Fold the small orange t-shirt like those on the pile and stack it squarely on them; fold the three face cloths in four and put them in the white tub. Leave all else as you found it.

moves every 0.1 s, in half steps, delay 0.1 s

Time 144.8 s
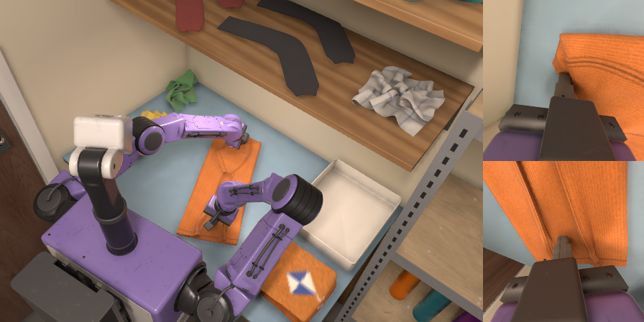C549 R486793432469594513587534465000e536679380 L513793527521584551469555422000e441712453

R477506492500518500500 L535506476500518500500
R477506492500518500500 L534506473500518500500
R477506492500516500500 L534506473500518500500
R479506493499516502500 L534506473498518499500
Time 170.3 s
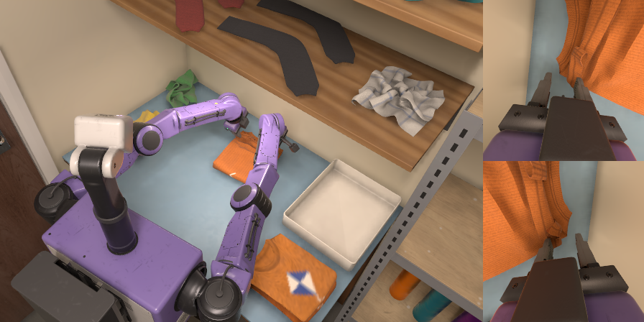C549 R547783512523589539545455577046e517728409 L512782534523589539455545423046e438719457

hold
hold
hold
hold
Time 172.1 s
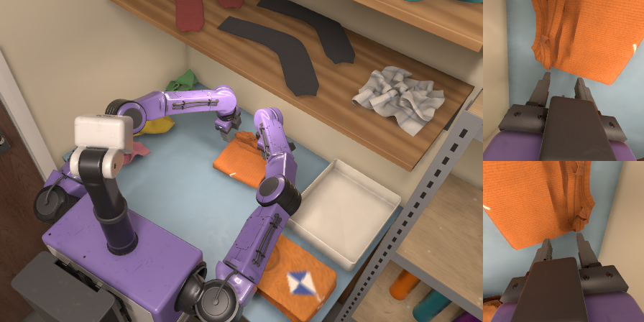C549 R536775493511597521549476584050e534706400 L500773513511598519451522415050e427696457

R447508413472498516500 L449512413473498516500
R446510415472498516500 L452516416474498515500
R451512420474500515500 L456518424477500513500
R462512437479500512500 L467516441482500511500
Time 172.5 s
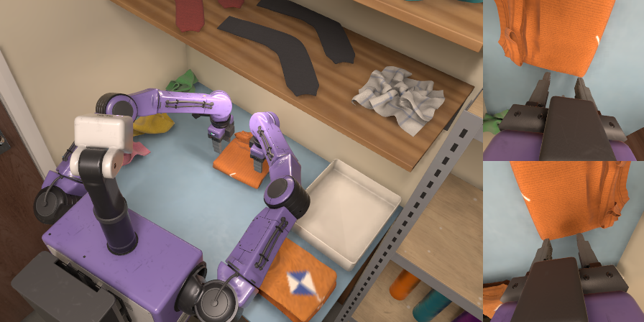C549 R528776480503600507550492587050e537702396 L492775500503600506451507413050e422691458

R473510455 L476514458487500508500
R484506473492500506500 L487510475
hold
hold
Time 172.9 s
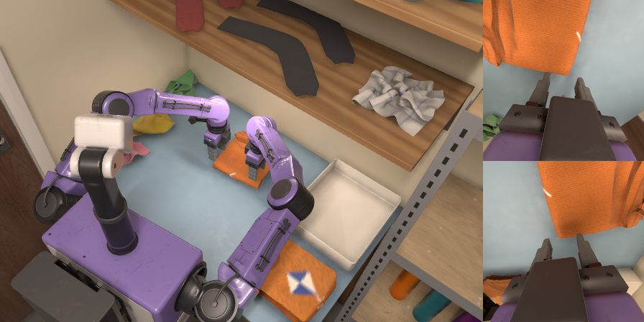C549 R525777475500600501550499587050e539701394 L490777495500600500451500413050e421690458

hold
hold
hold
R503502505500500500494 L503502505500500500494
R506504513500500500476 L507504511500500500476
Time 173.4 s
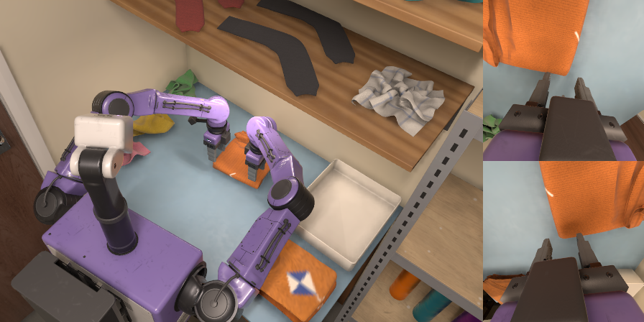C549 R524777474499600500550500587049e539701394 L489777495500600500451500413050e421690458

R511510523 L516510522
R516514533500500500480 L523516531500500500480
R520522541 L528524537
R520528542500500500495 L529528539500500500495
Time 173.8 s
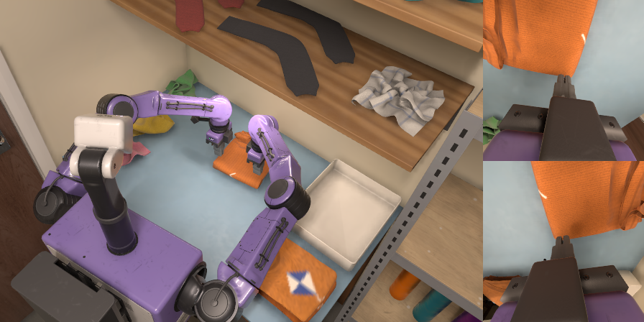C549 R527779479499600500550500587002e536705398 L492779499500600500451500413001e425695459

R518534540 L527534539
R516538535 L523536533
R511540525 L517540525
R508540515 L511540516
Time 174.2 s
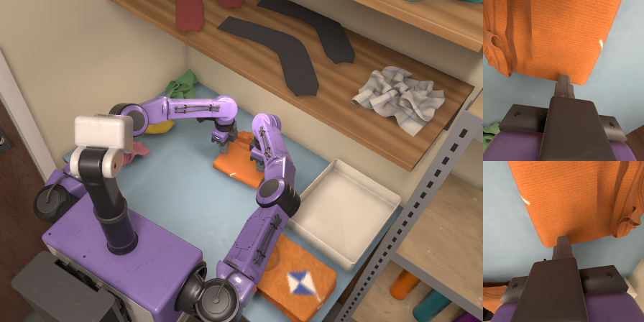C549 R529785485499600500550501587000e531713402 L496785504500600499451499413000e430704459

R504534508 L506536508
R503530505 L503530505
R501520503 L501520503
R500514500 L499514502
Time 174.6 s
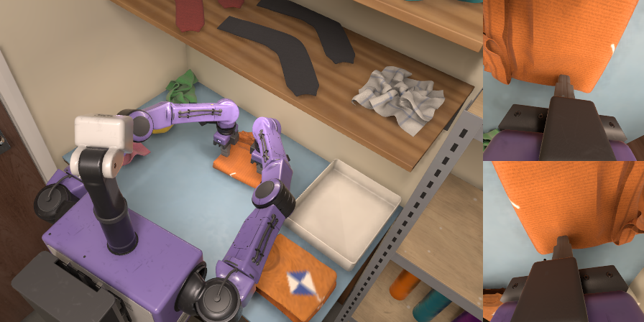C549 R530790486499600500550500587000e530716404 L497790505500600500451500413000e432709460

R500508500 L500508500
hold
hold
hold
hold
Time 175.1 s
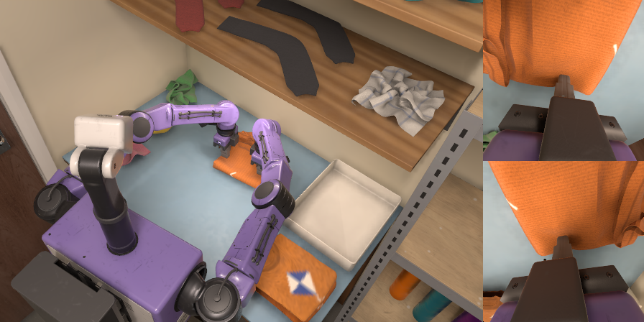C549 R530791486499600500550500587000e530717404 L497791505500600500451500413000e432709460

R500502500 L500502500
R500504500 L500504500
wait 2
R500502500 L500502500
L500502500
R500504500 L500504500
hold
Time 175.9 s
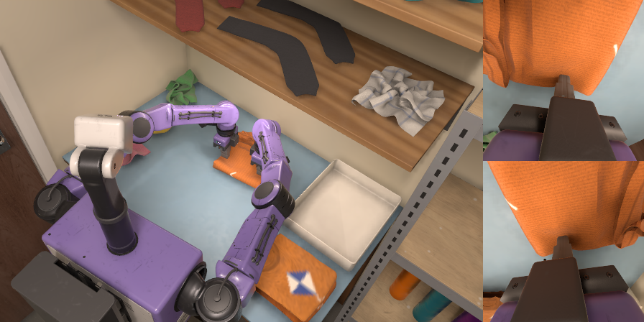C549 R530791486499600500550500587000e530717404 L497791505500600500451500413000e432709460

hold
hold
L500504500
R500504500
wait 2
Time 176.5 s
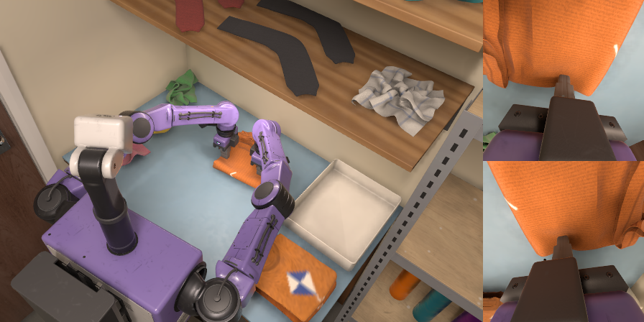C549 R530792486499600500550500587000e530717404 L497792505500600500451500413000e432710460

hold
R500504500
L500504500
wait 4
B496500499
B488500498
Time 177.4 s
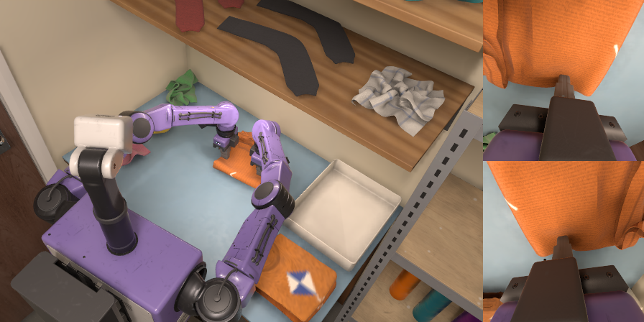C549 R530792485499600500550500587000e530717403 L497792505500600500451500413000e432710459

B477500495
B467500493
B457500491
R499502497 B449501489
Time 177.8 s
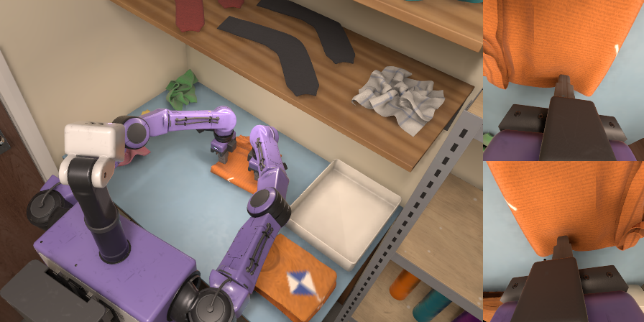C549 R526792475499600500551500586000e524717391 L493792495500600500450500414000e427710448

B443501487
B438501487
B433501487
B431501486
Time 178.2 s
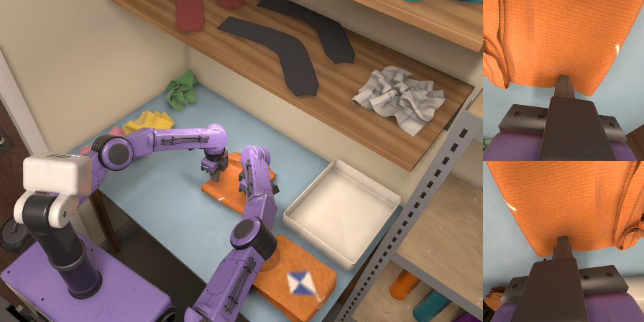C549 R518792450499600500554500584000e512717365 L486792471500600500446500416000e417710426

B431501486
B432501486
B434501486
B439501487
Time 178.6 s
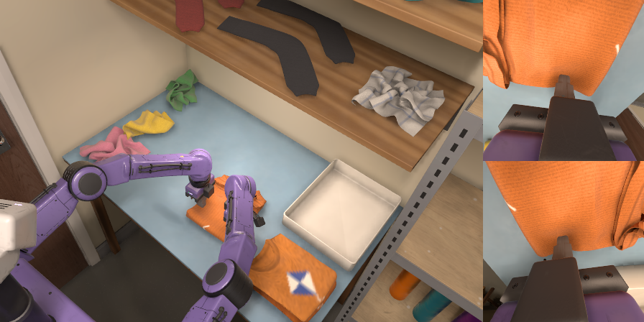C549 R506792421499600501558500582000e497717337 L475792444500600500443500418000e405710402

B445501489
B452500491
B461500493
B470500493
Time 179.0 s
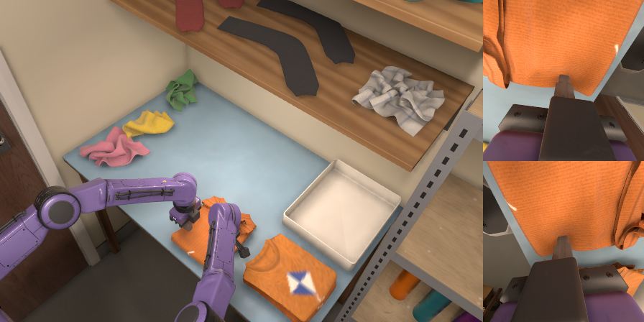C549 R496792400499600501560500580000e485717317 L466792423500600500440500420000e395710385

L503504503 B480500494
B491500497
hold
hold
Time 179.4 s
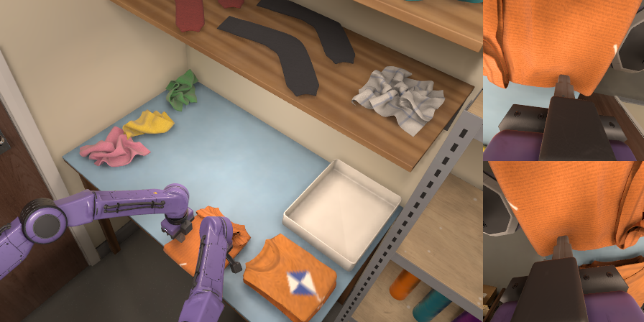C549 R493792392500600501561500579000e483717312 L464792416500600500439500421000e393710381

hold
hold
hold
hold
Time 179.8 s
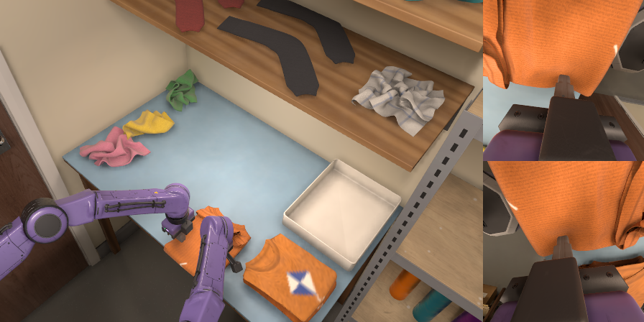C549 R494792393499600501561500579000e483717312 L464792417500600500439500421000e394710381

R500500500 L500500500
R500500500 L500500500
hold
hold
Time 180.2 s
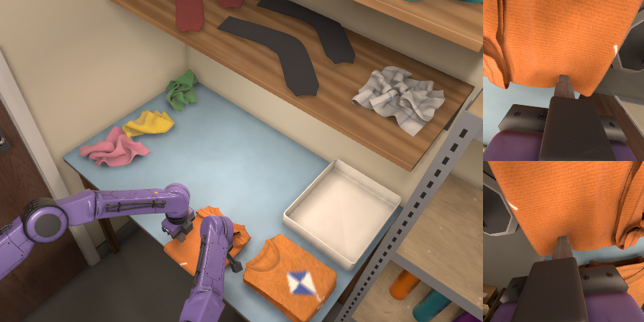C549 R494792393499600500561500579000e483717312 L464792417500600500439500421000e393710381

L500502500
R499504497
R497504495 L497504497
R491504489 L491504489
R485502482 L485502482
R479502474 L479502474
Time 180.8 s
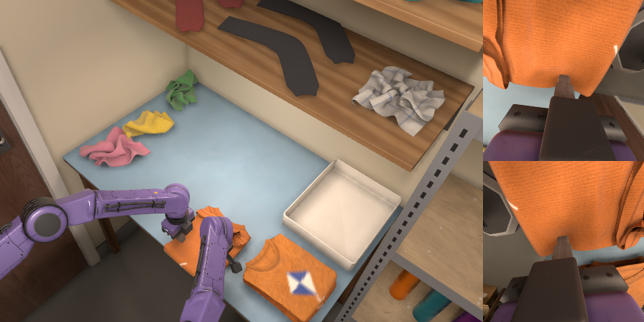C549 R493792392499600501562500579000e484715311 L463792416500600500439500421000e392708381

R478500472 L476500471
R482494477 L480494477
R486484485 L486482485
R492466491 L492466493
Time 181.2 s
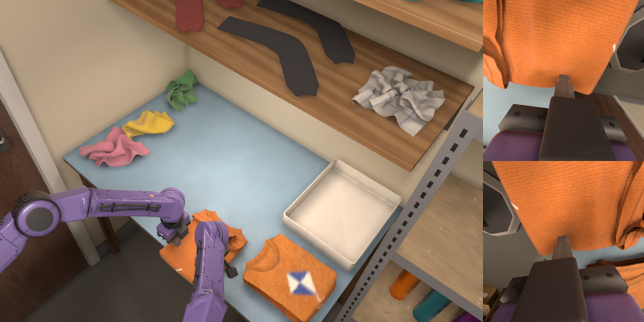C549 R490791388500600501561500579000e486711308 L460792412500600500439500421000e390702381

R496454494 L497454497
R497454497 L497454497
R499464497 L499464497
R500478500 L501478498
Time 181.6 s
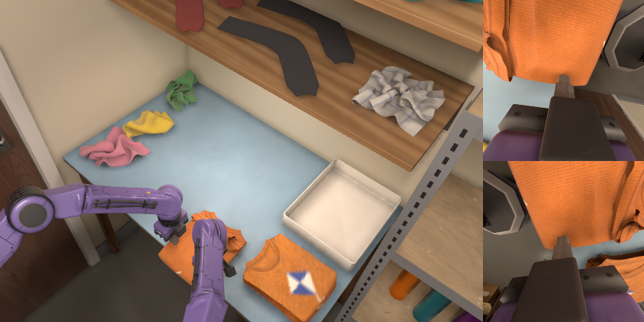C549 R489785387500600501561500579000e487707306 L459785411500600500439500421000e388698381

hold
hold
hold
hold
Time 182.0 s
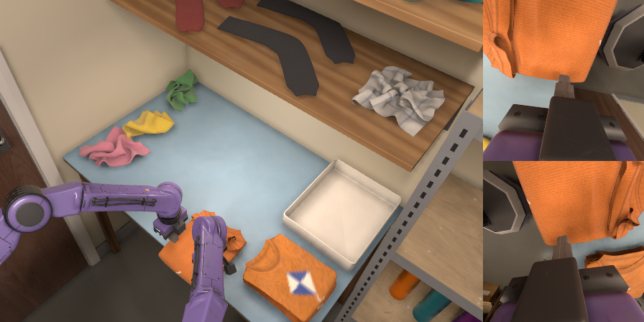C549 R489783387499600500561500579000e487706306 L460783411500600500439500421000e388698381

R499496497503500499500 L499498497503500499500
R497494495506500496510 L497494497506500496510
R495488490513500492508 L492488493513500494508
R492482487520500490513 L489480488520500490510
R489476482526500485500e524444447 L487476483528500486500
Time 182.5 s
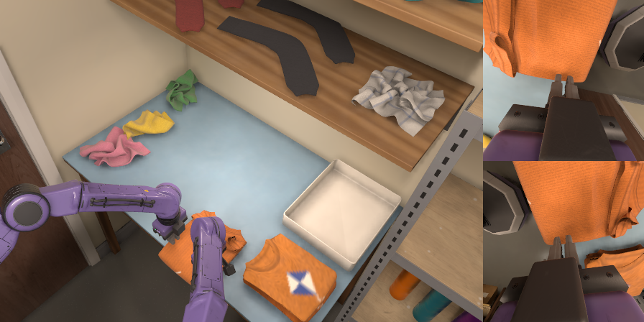C549 R489782387502600504561495579006e488702303 L459783411502600504439504421007e386693379

R487476477531500483513e522438440 L485474480531502483506
R485476474534500482500e516436440 L484476478534502482500
R484480473536500480506e506434443 L482480477536502480506
R482482473536500480500 L481482475536502480500
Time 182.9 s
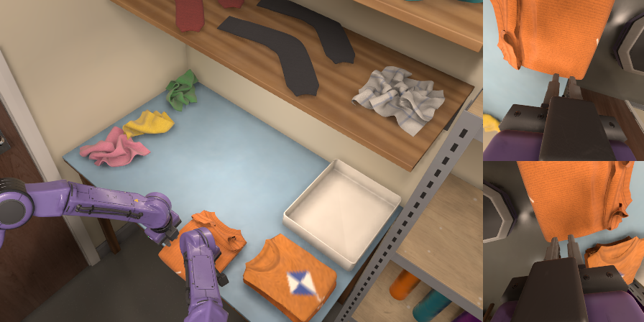C549 R487779383511597521560477576025e491692294 L457779408511597521440523423025e383681372

R482486473536500480506 L481486475536500480506
R482490473535500482500 L481490475536500480500
R482494473533498484500 L480494477534500482500e527460387
R486498478523498489500 L485496482523500487500e511476434
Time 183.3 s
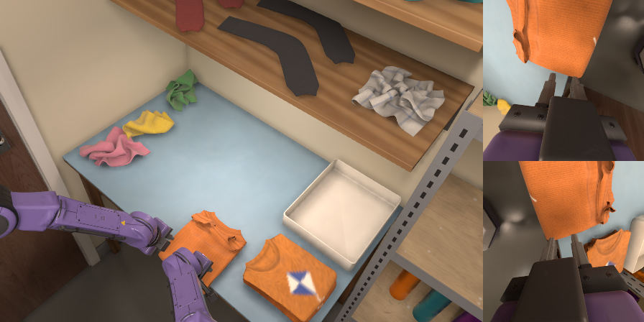C549 R485777379521589539557456569031e488682288 L454777404521589540443544430031e386671355

L489500490e489490494
Le472502545
Le461510573
Le456520588
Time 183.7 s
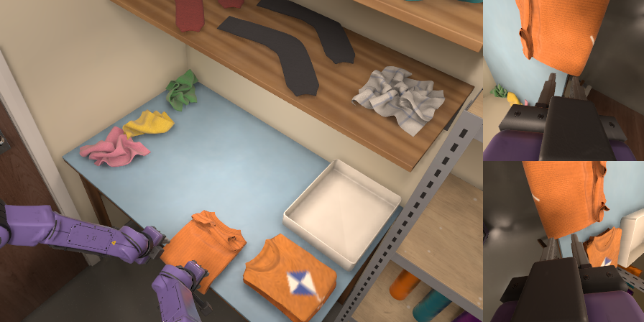C549 R483776377524585546555448566031e486679287 L453777402525585546445552434031e383670357

R499500497503500497507 L499498497503500497507e460520575
R492502487512500489500 L494500487513498492500e485502518
R485504476522498484507 L486502478524498485507e515486456
R480508466528496480500 L480506470530496480500e535478421
